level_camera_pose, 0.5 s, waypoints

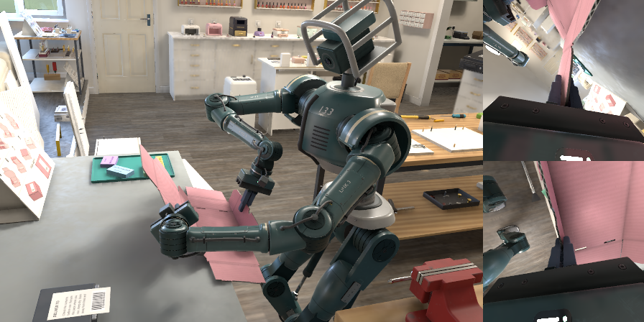R 40 665 1172, -35 93 -11, -90 -37 -25, 3. L -148 563 964, -14 21 97, -81 54 -23, 10. Base. Camera 688, 2 39 92, 100 -5 0
R510666543465593489410463475003 L463641491486521597419554477010 B500500500

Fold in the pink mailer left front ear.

R508665542465593489411463474001 L462641491486522596418551476000
